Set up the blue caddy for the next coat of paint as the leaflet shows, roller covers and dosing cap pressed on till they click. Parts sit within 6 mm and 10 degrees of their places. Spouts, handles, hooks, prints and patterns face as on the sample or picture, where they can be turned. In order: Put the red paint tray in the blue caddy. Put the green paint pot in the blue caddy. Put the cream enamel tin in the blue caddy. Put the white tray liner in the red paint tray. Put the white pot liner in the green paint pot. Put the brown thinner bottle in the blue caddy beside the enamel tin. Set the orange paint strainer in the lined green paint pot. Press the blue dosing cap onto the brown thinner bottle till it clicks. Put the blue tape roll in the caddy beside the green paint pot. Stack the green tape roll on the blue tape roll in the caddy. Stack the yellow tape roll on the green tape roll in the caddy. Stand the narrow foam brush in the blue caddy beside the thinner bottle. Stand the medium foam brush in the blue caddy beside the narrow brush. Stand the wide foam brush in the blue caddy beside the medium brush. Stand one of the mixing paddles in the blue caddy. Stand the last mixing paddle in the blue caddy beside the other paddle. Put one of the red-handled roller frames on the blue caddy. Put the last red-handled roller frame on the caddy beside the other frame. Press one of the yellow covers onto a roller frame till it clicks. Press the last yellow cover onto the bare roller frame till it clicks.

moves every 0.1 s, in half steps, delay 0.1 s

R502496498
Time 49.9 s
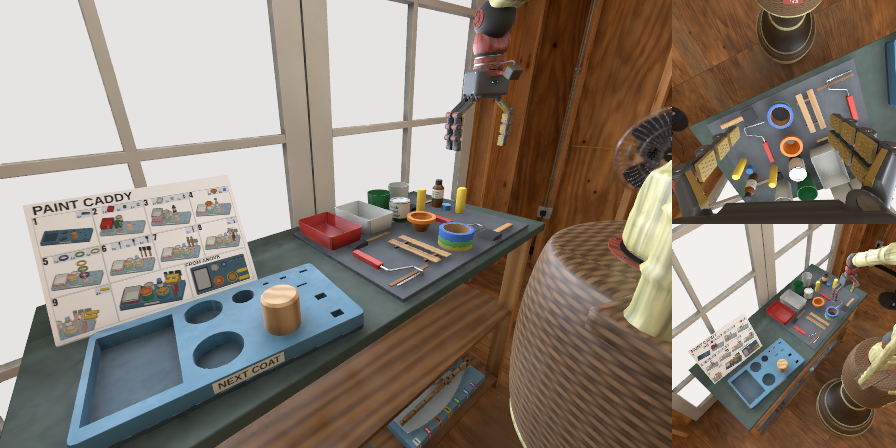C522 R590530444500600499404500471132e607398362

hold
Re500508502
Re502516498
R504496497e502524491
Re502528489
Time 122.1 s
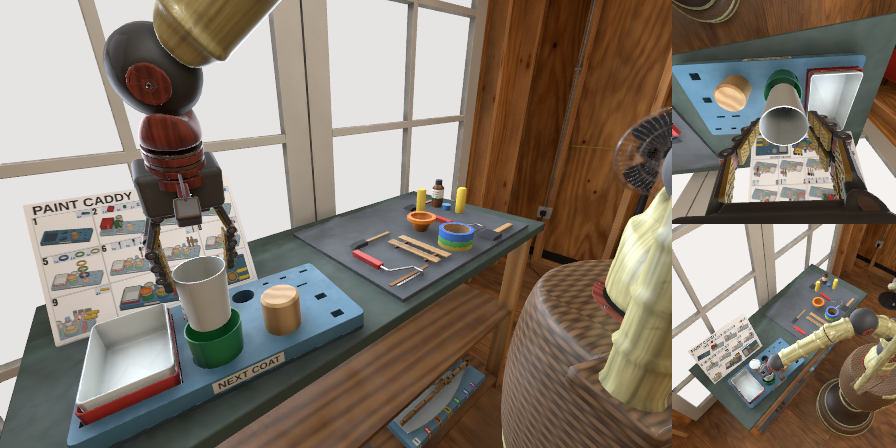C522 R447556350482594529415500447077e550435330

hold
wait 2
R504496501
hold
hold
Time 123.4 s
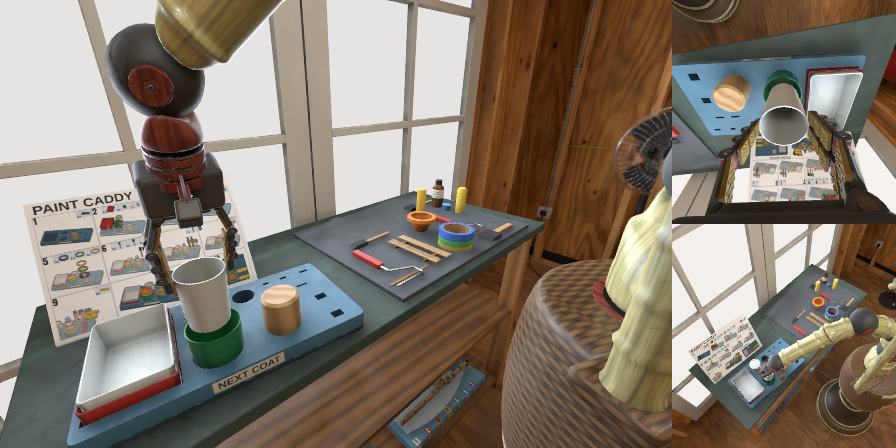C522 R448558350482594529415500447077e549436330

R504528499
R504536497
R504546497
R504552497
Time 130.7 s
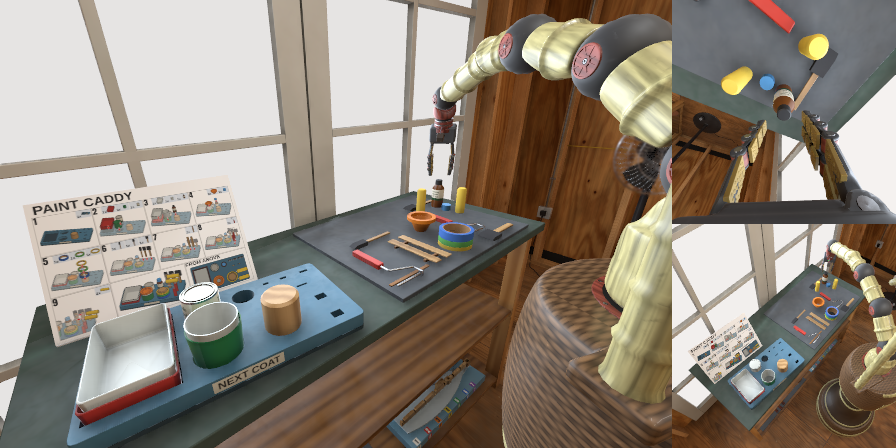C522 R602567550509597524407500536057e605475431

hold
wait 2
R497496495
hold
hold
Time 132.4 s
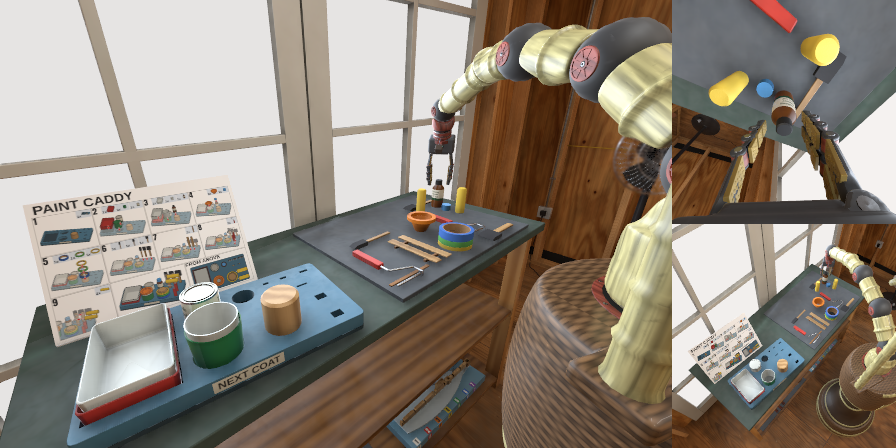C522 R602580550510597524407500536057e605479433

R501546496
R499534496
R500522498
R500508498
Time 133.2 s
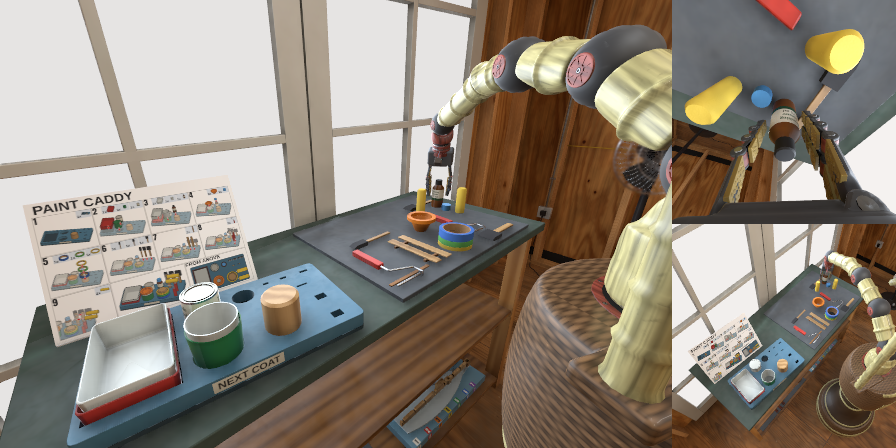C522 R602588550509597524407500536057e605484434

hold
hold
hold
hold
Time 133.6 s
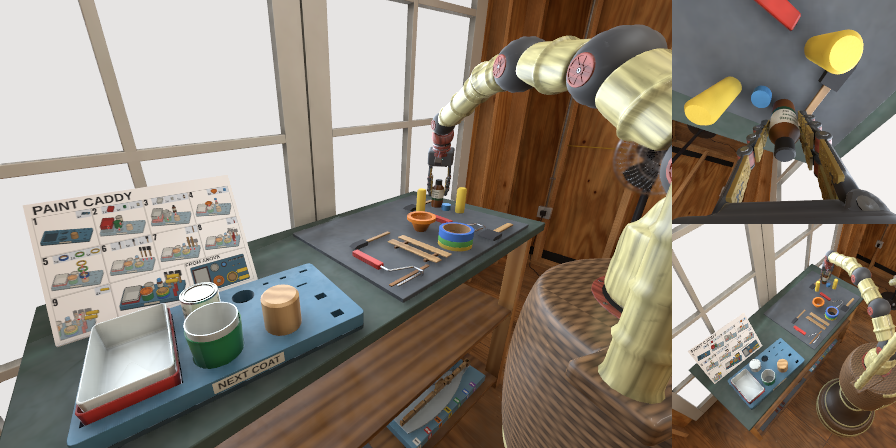C522 R602588550509597524407499536045e605483434

hold
hold
R499496496502500500494
hold
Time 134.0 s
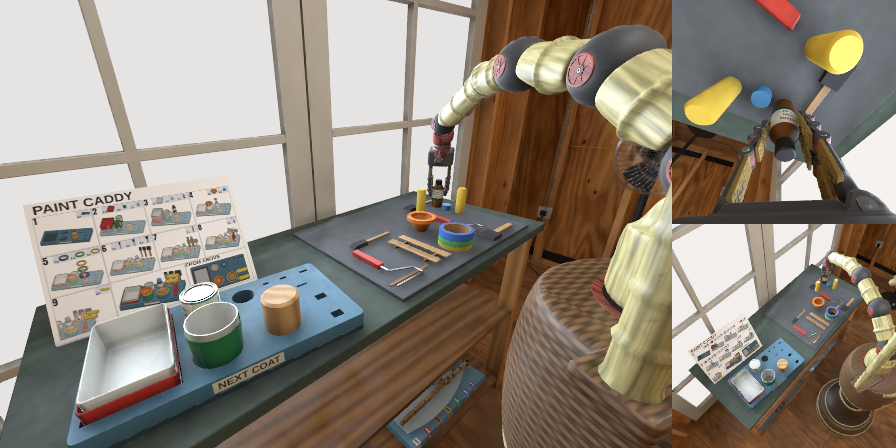C522 R602588550509597524407499536044e605483434

hold
hold
hold
hold
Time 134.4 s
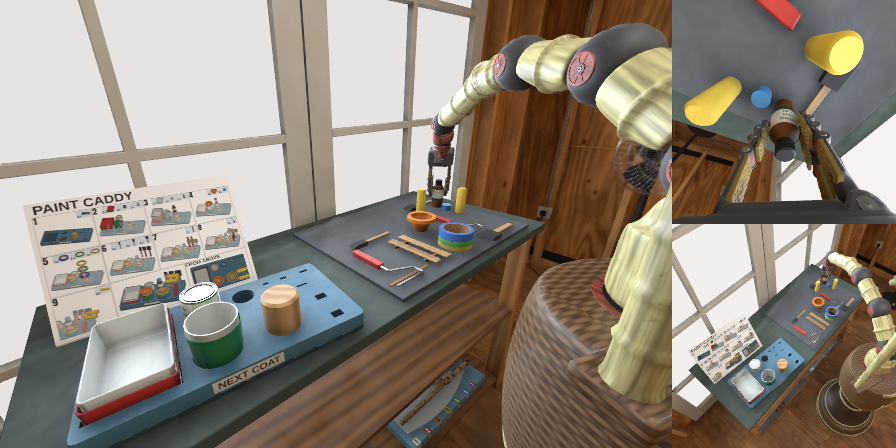C522 R602588550509597524407499536043e605483434

hold
R499480496
R499462494
R486430482500500500500
R473408467
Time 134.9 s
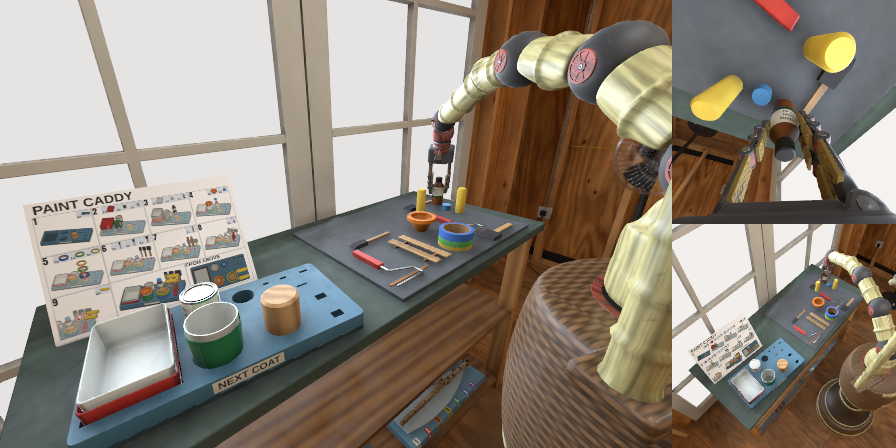C522 R601583549509597524407499536043e604478432

R458392455
R453392448
R445400442498502498500
R440410436
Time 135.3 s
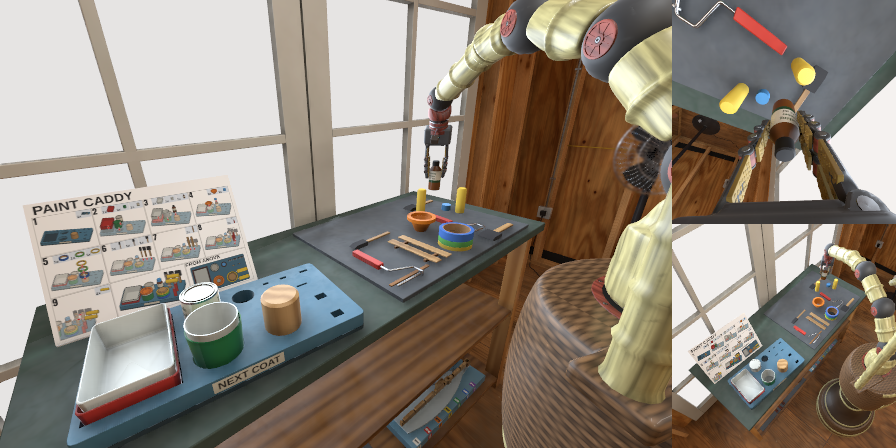C522 R592563539509596525407500536043e600461423

R432422428498502500500
R427434423
R422448416500502500500
R417462413
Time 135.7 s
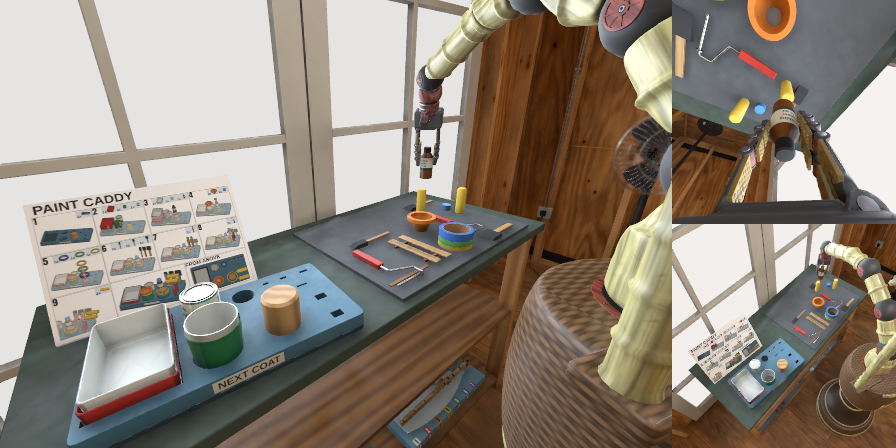C522 R578550525510596525407500537043e595447410

R415478411498502500500
R415488411498502500500
R415496411
R415498411498502502500
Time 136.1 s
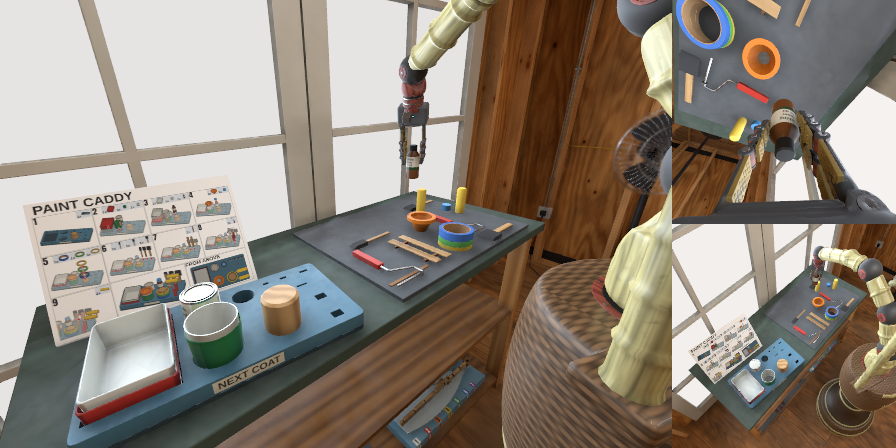C522 R561547508511596525408500539043e588439399

R417496411498502502500
R418496408
R418494408
R417496411498502500500
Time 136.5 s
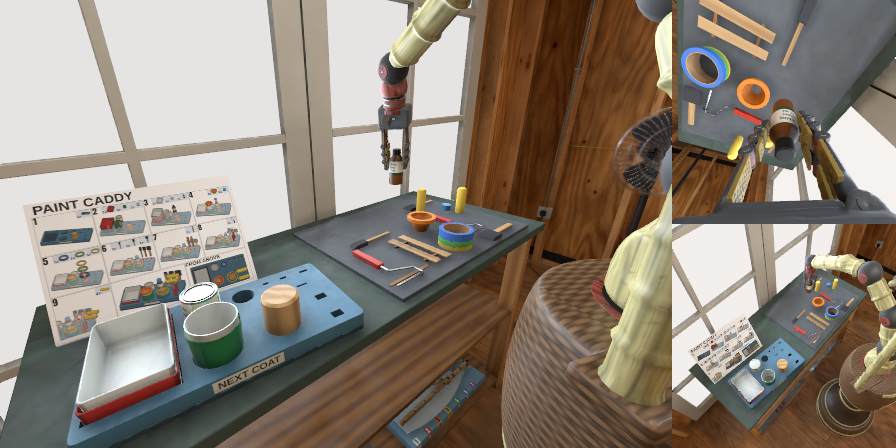C522 R544547490510596525408500539043e582434389

R417496411
R417496411
R419498410
R419496410498502502500
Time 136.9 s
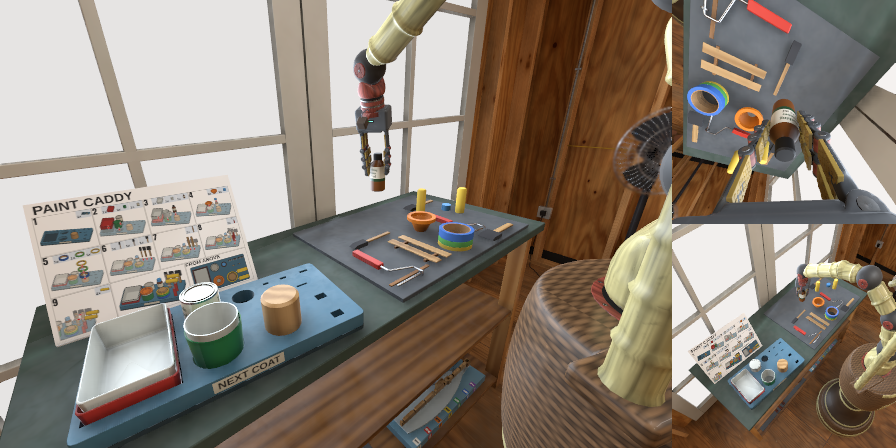C522 R529547475511596524409500540043e577433382

R419496410
R417494411
R417498411
R417502411500502500500
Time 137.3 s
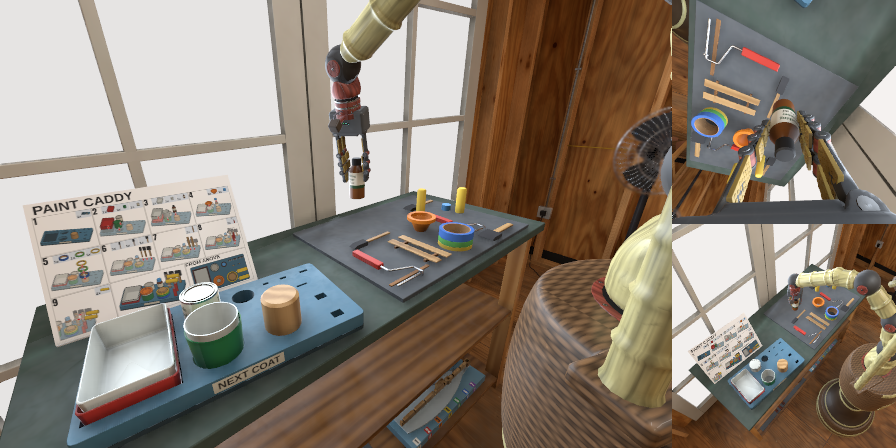C522 R512547457511597524409500541043e571431375

R417506413
R419512412
R419518412498502502500
R421522412
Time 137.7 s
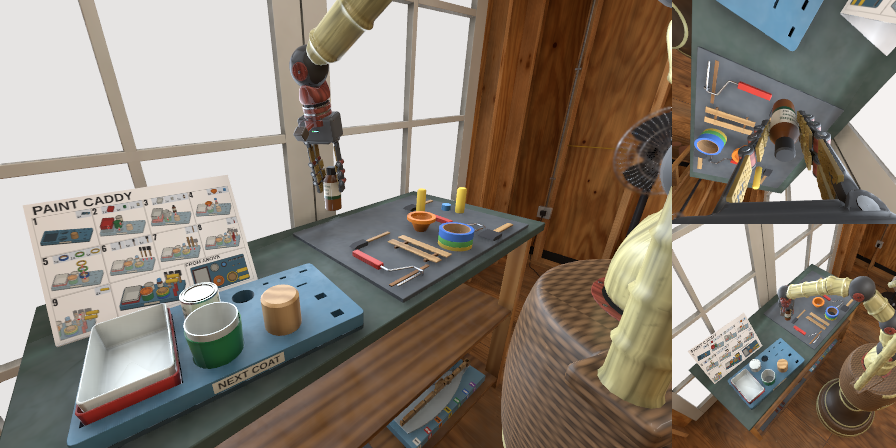C522 R492550437512596524410500543043e561434367

R422528414
R422534416
R424540417
R424544417498502500500
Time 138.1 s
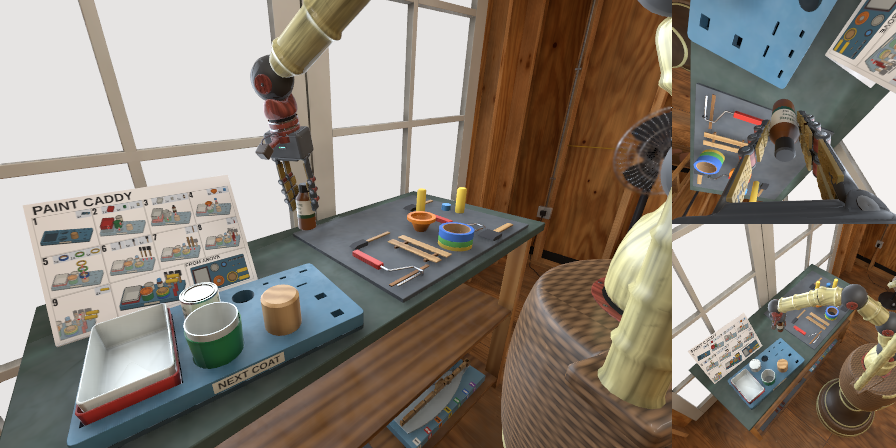C522 R476557421512596524410500543043e551439362

R427546419
R425546419
R427544419
R427544419500502502500
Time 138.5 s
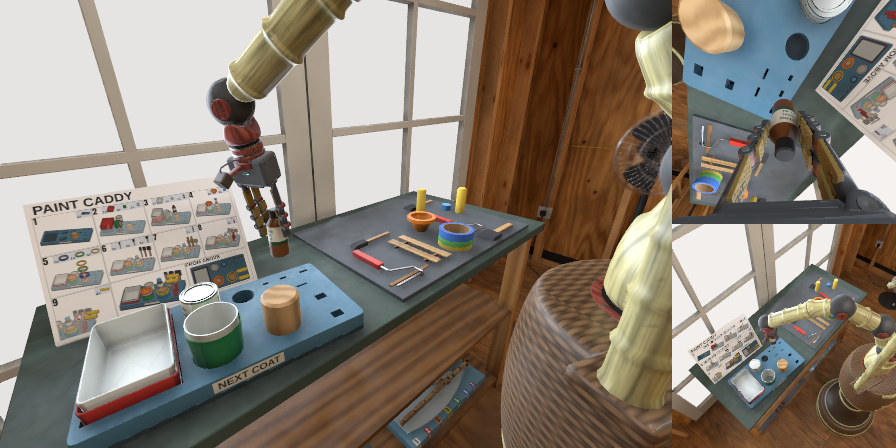C522 R460568405513596523410501544043e538448357

R432540424
R440536433
R455526450
R473518465
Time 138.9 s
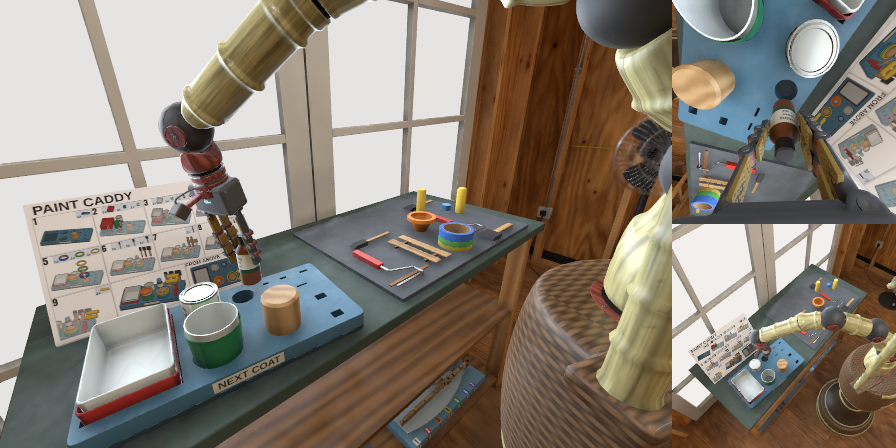C522 R448576392513596523411501545043e529457352

R486506480
R494500489
hold
hold
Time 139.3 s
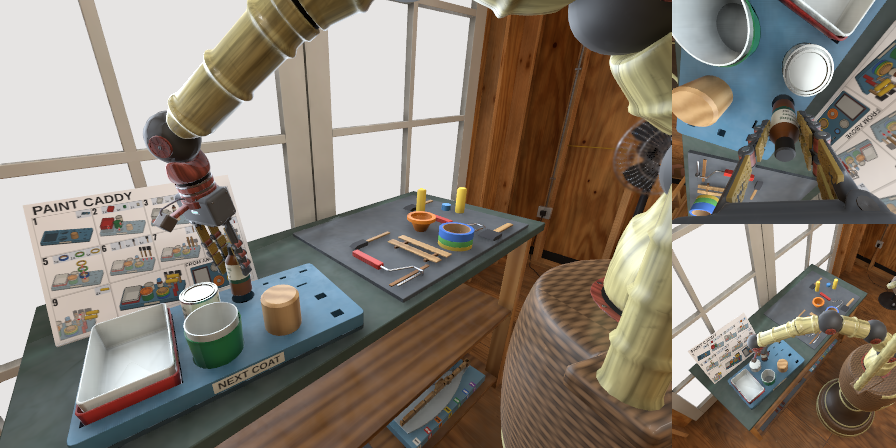C522 R445577389512597523411501545043e527459351

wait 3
R504494499
R506494501
hold
Re489502504
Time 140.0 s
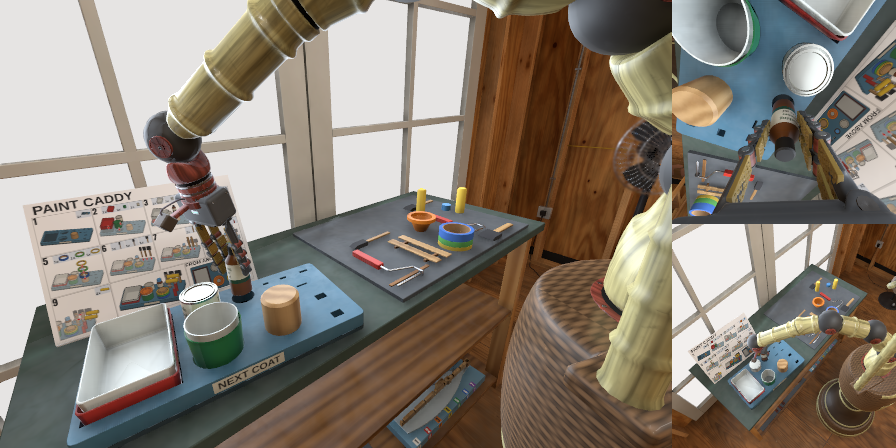C522 R445577389512597523411501545043e527458351

hold
hold
hold
hold
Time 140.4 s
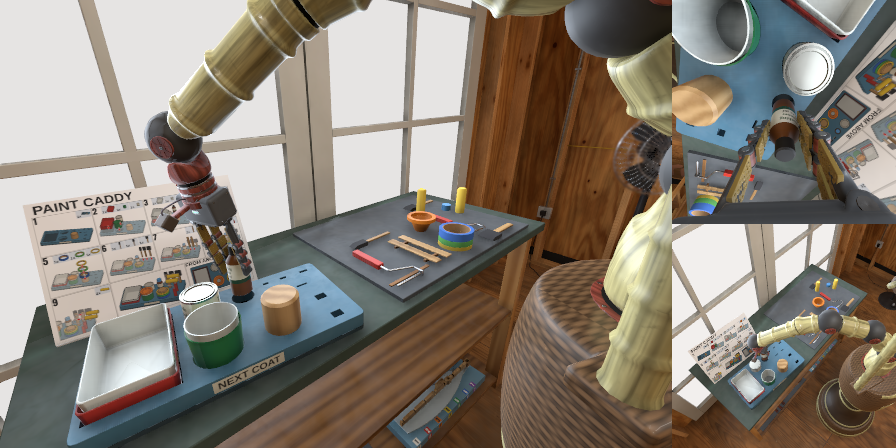C522 R445577389512597523411500545043e527458351

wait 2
R503502495
R503510493500500502500
R503520493
R501524496
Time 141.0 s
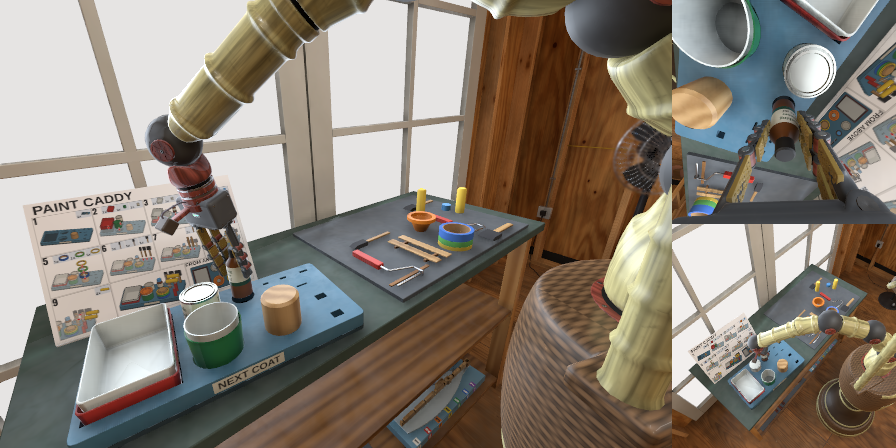C522 R445580389512597523411500545043e527459351

R502530498
R502534500
R504528499
R504518499
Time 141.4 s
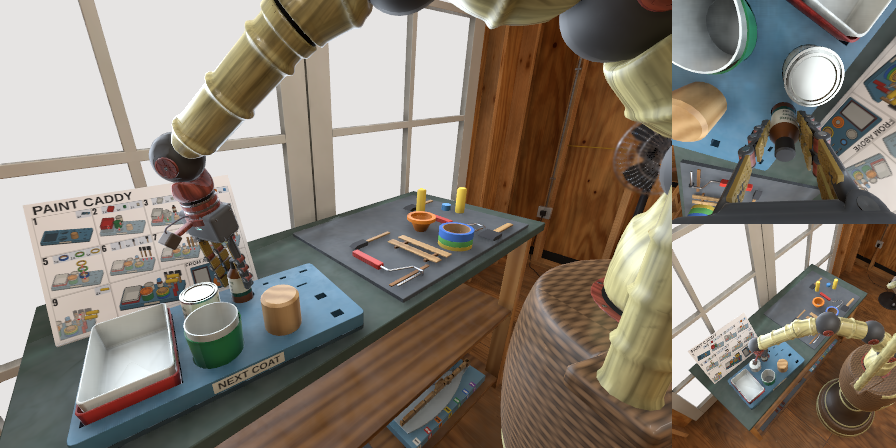C522 R445587389512597523411500545043e524463351

R504504497
hold
hold
hold
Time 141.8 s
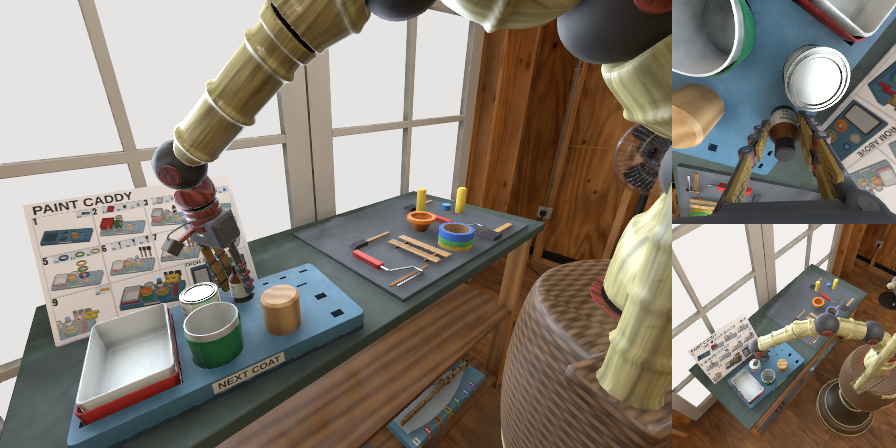C522 R445588388511597523411500545043e524463351

hold
R502496500500500500514
hold
hold
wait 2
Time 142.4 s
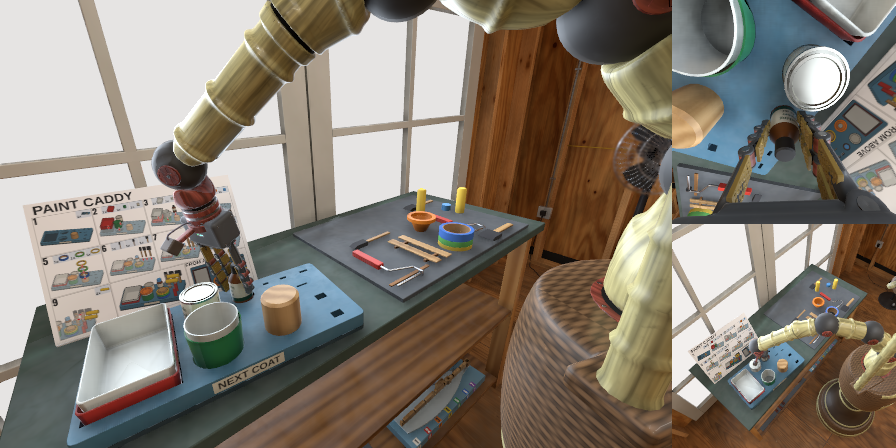C522 R445588389512597523411500545043e524463352

hold
hold
hold
hold
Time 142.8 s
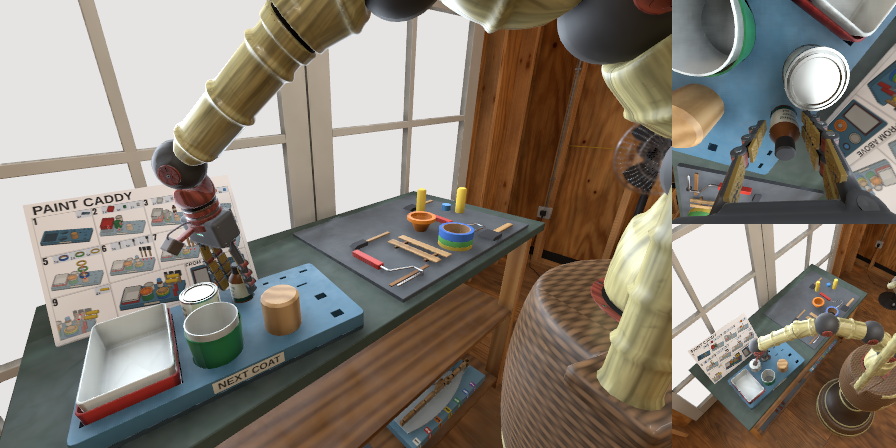C522 R445588388511597523411500545057e524463352

hold
R504480499
R504462499
R504430497
R504410497
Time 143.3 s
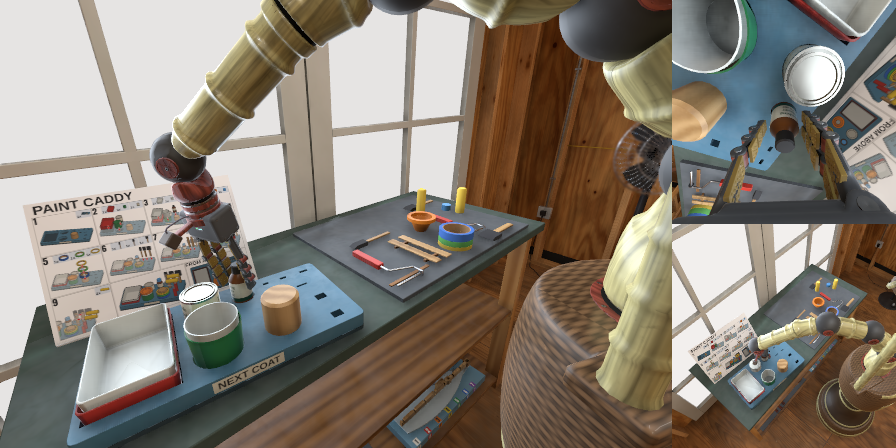C522 R445582388511597523411500545057e526460351

R504406497
R506422501500498500540
R519448513500492498540
R534466528498488498540
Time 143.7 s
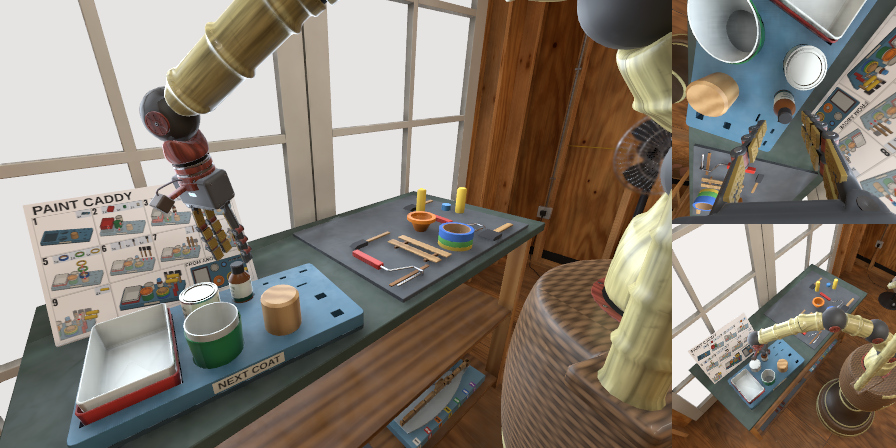C522 R446567389511597523410499543057e531452350

R561482549496484499540
R580484564494480499540
R595488575494476499540
R597492576496476499536
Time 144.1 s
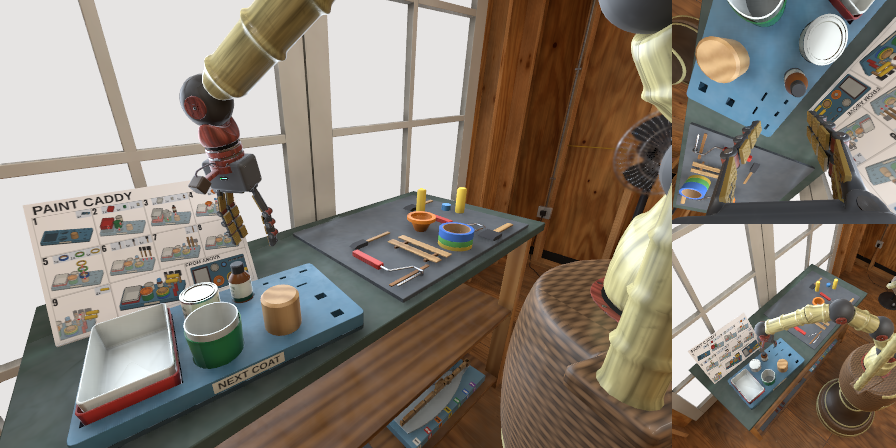C522 R458564399509597521405501532078e538446354

R597496576496476499500
R597498574495478497500
R595496577495478497500
R595496577496478499500
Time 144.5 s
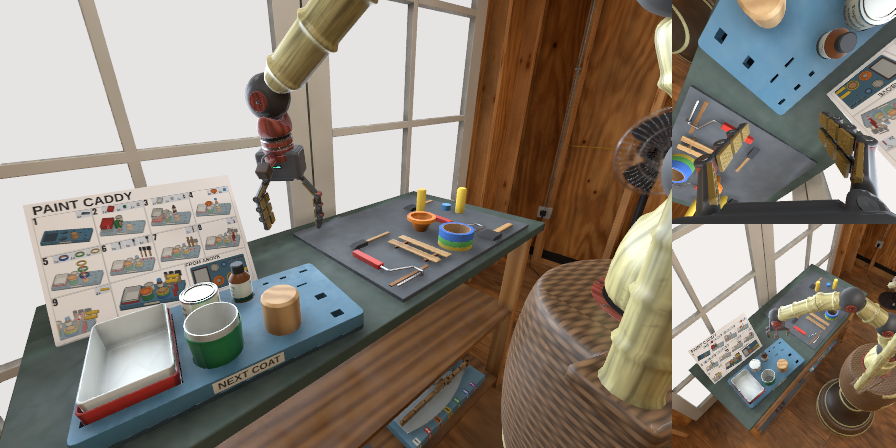C522 R479564416505598518401503514110e553437362

R597496576496476499500
R599496576496476499500
R597494576495478497500
R595496577495478497500
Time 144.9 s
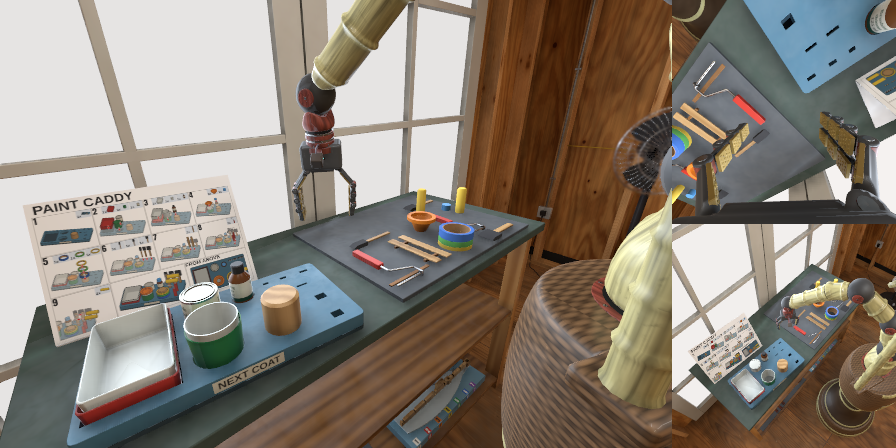C522 R496564430503599515400503499110e562434367

R595498577496478499500
R597498576496476499500
R599498576496476499500
R597502574495476497500
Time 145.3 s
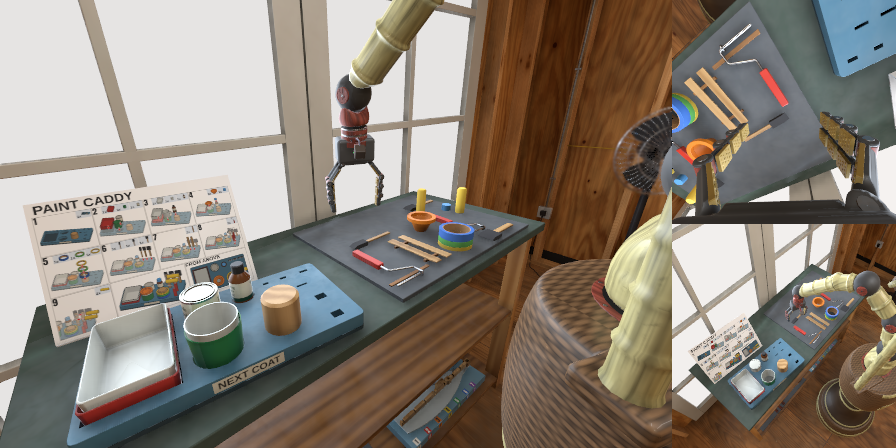C522 R515564445501599512401503483110e571432374

R597510574495478497500
R595516575497478496500
R595522575498478498500
R592524573496476499500
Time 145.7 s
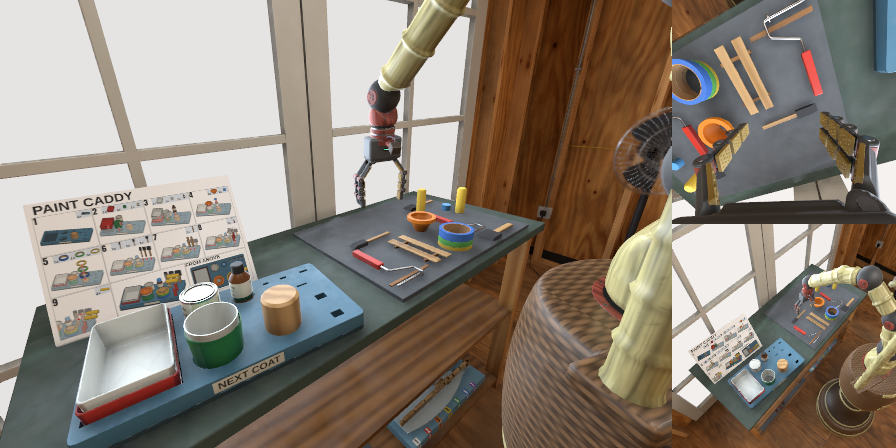C522 R536568462500600508406503466110e580435385

R592530573496476499500
R592536571496476499500
R590540572498478498500
R589540570498478498500
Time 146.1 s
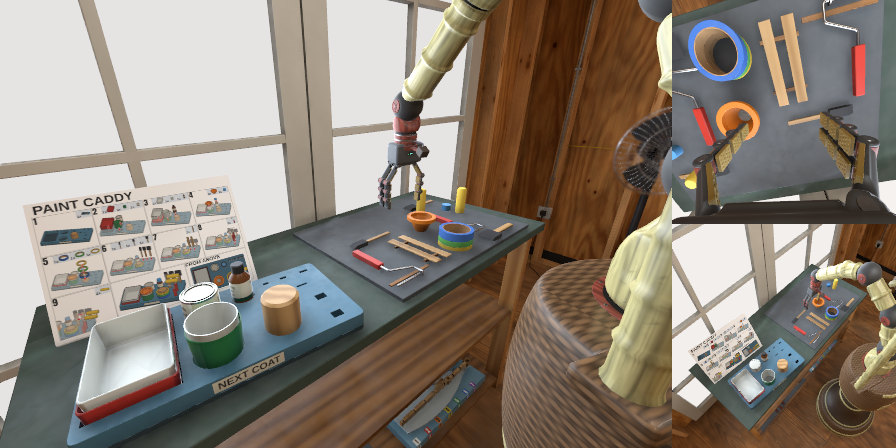C522 R554575477499600503413501450110e586441397

R582540563497480496500
R572534555498482498500
R553524540498486498500
R538514527500490498500
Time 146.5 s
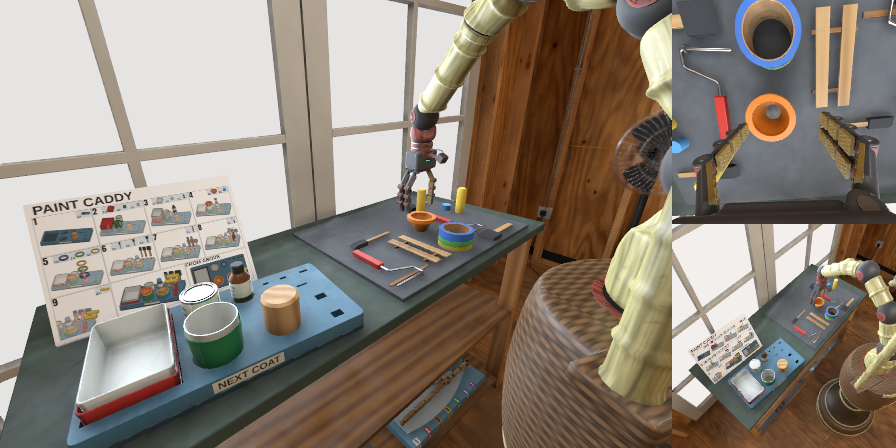C522 R568583488499600500420499440110e592449408

R521506514
R511502506502498500500
hold
hold
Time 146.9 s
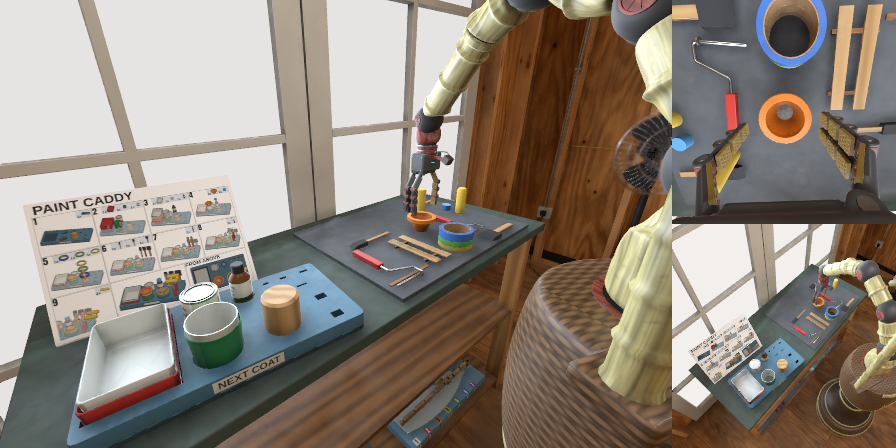C522 R571584491500600500422500438110e593450409

R502496500500500500500
hold
hold
hold
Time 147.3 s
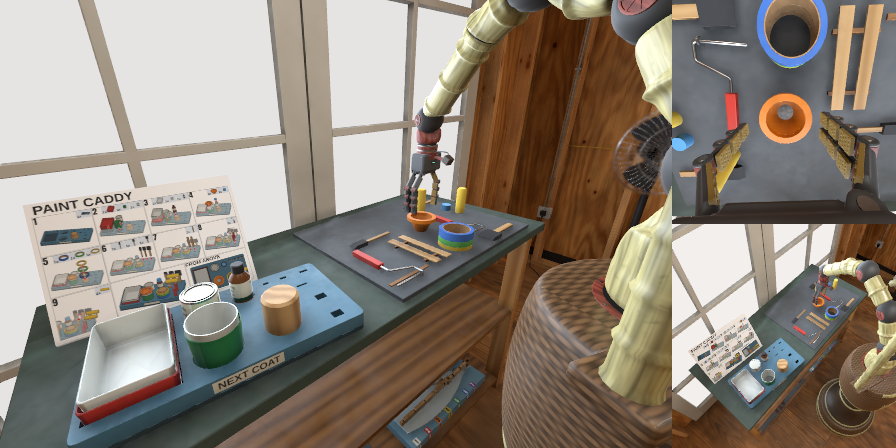C522 R571584491500600500422500438110e593450410

hold
hold
hold
R502498498
R499498496
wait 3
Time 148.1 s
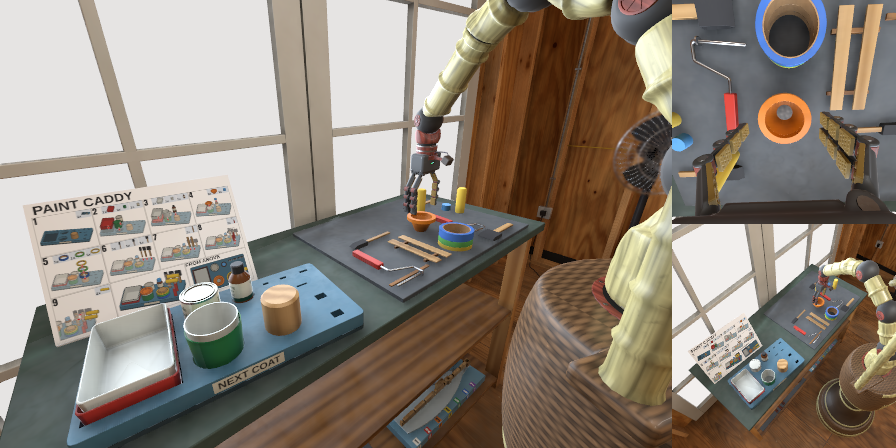C522 R570584490500600500422500438110e593450409

R502506498
R500514498
R497528496
R498532498
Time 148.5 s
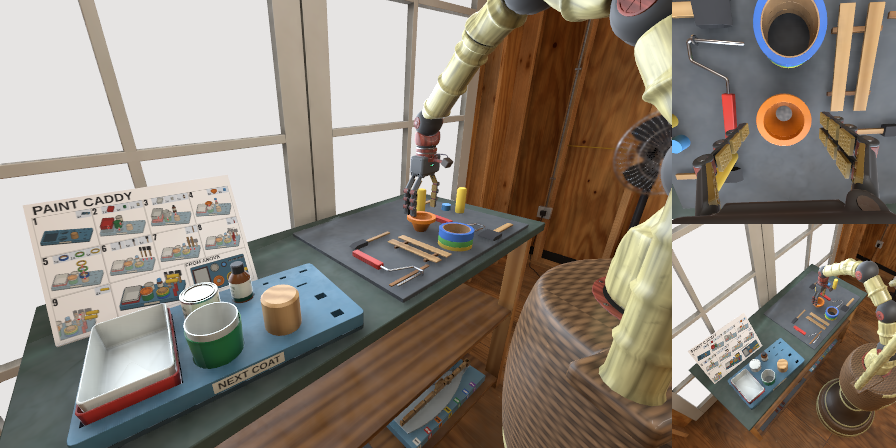C522 R570587490500600500422500438110e592452411

R502530498
R504518497
R504506499
hold
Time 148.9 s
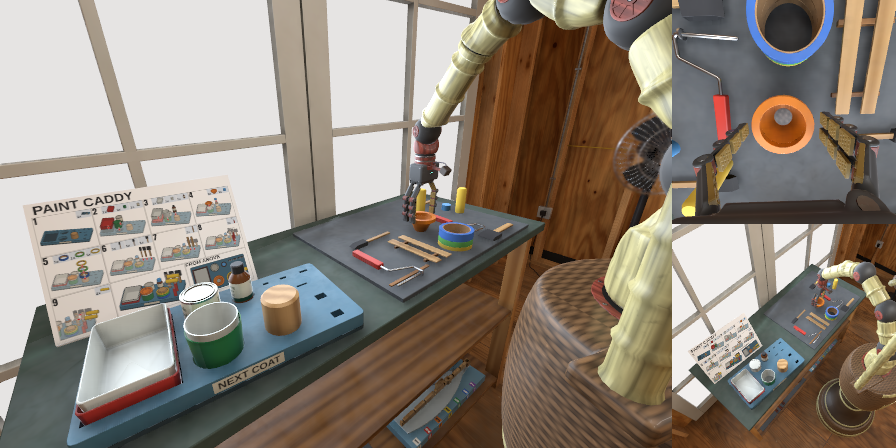C522 R570593490500600500422500438110e591455412

hold
R502496498500500500481
hold
hold
hold
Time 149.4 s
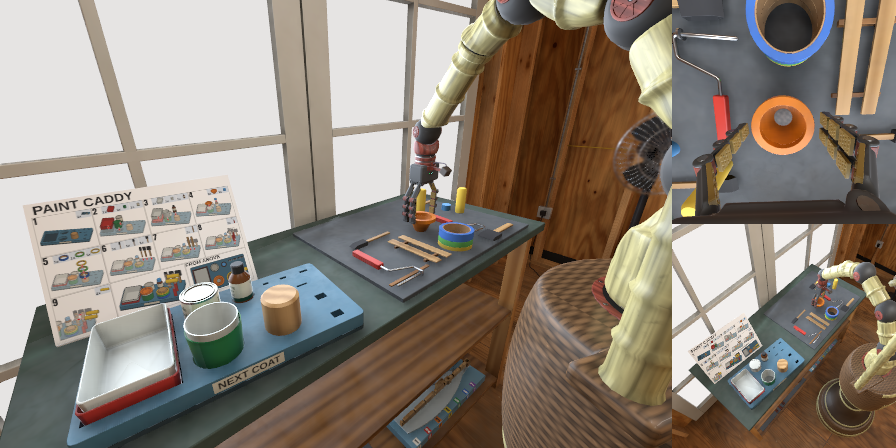C522 R570593490500600500422500438107e591455412

hold
R502496500
hold
hold
hold
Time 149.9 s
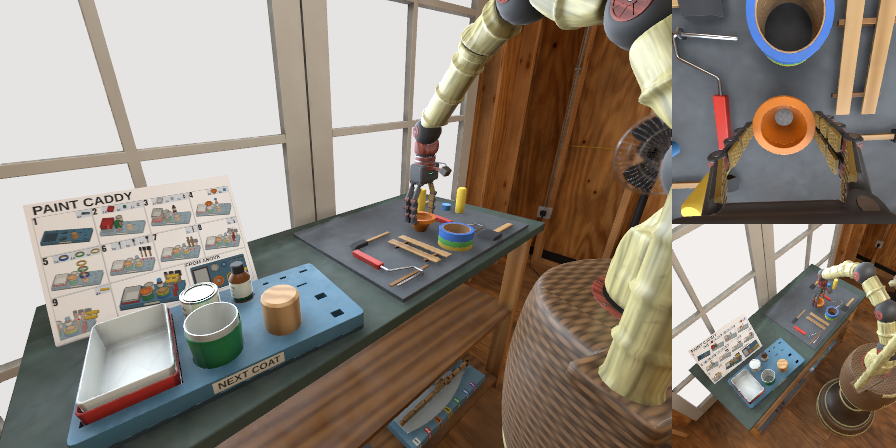C522 R570593490500600500422500438092e591455412

hold
R502482498
R496466493
R483450477
R466446454
R448444435500502500500
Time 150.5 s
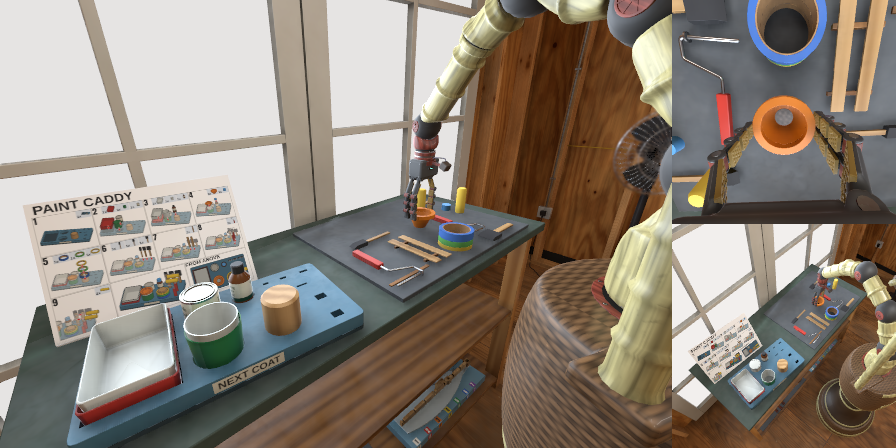C522 R569587489500600500422500438092e591451409

R434442424
R431444418498502500500
R430444416498502500500
R430444416
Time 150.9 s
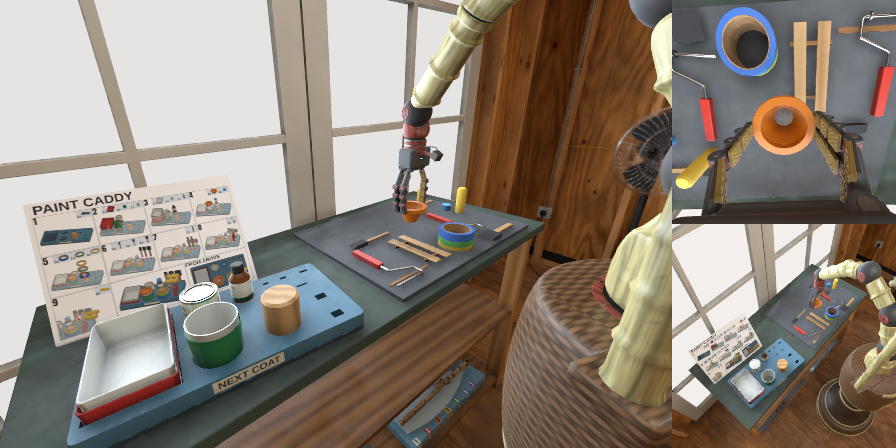C522 R555575473500600501421501439092e586439394

R430446416498502500500
R430450416
R427456413498502500500
R425462411
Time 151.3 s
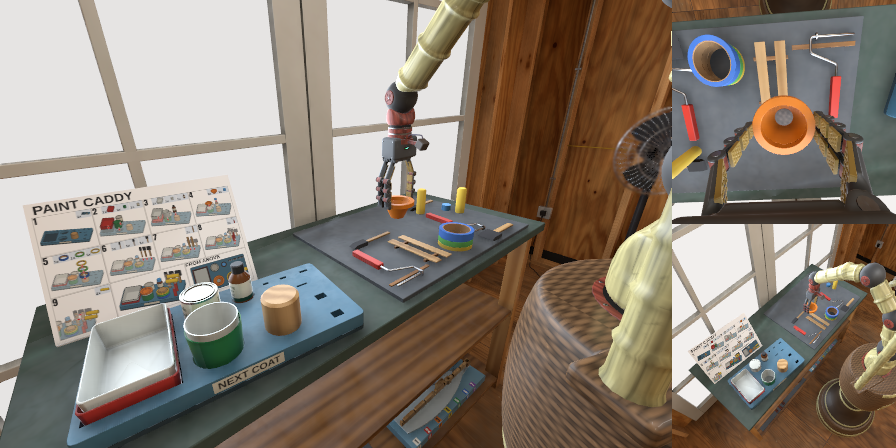C522 R540566456501600501420501440092e582432382

R425468409498502502500
R425474409498502502500
R423480409
R422488407498502500500
